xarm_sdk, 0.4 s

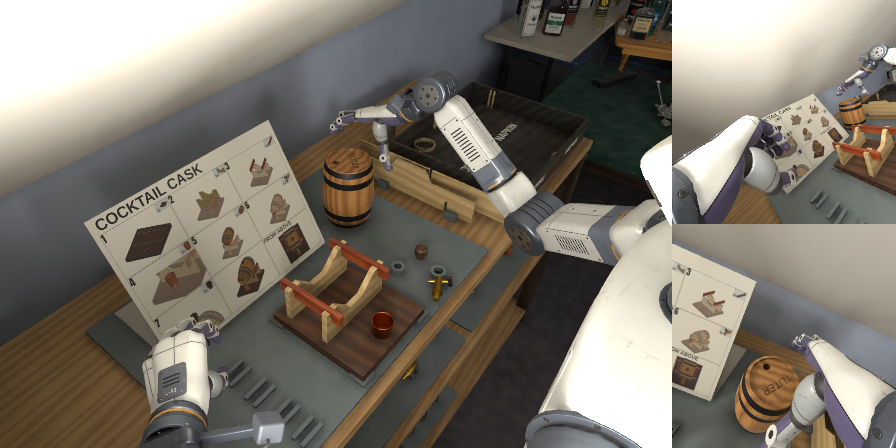R 693 -333 1010, 16 28 -95, 99 -6 15, 96, tips 15 -34 109, 21 127 110, 4 127 111, -12 128 107, -30 123 86. L 494 233 1070, 33 -56 -76, -74 35 -57, 28, tips 15 -25 124, 21 -69 125, 4 -68 125, -13 -69 122, -28 -71 109. Camera 118 442 1653, 48 -58 -66, -77 -63 0
right.set_servo_cartesian([693.2, -333.0, 1010.1, 171.2, -16.8, 89.2])
right.set_gripper_position(850)
right.move_thumb(14.9, -34.1, 108.5)
right.move_index(21.4, 127.2, 109.8)
right.move_middle(3.6, 127.4, 110.8)
right.move_ring(-12.4, 127.8, 107.3)
right.move_little(-29.9, 122.6, 86.3)
left.set_servo_cartesian([494.2, 233.2, 1070.2, -143.0, -17.5, -127.8])
left.set_gripper_position(248)
left.move_thumb(15.3, -25.3, 124.4)
left.move_index(21.0, -68.7, 125.2)
left.move_middle(4.1, -68.0, 124.8)
left.move_ring(-12.6, -69.3, 121.9)
left.move_little(-28.0, -71.1, 109.4)

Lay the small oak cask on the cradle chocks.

right.set_servo_cartesian([683.3, -340.0, 997.0, 167.1, -31.6, 81.8])
right.move_thumb(14.8, -33.9, 108.7)
right.move_index(21.4, 127.1, 109.8)
right.move_ring(-12.3, 127.8, 107.3)
right.move_little(-29.7, 123.1, 86.5)
left.set_servo_cartesian([494.2, 233.3, 1070.2, -143.0, -17.4, -127.8])
left.set_gripper_position(249)
left.move_thumb(15.8, -24.8, 124.5)
left.move_index(21.0, -68.8, 125.2)
left.move_middle(4.1, -68.1, 124.8)
left.move_ring(-12.7, -69.7, 121.9)
left.move_little(-28.0, -70.9, 109.4)
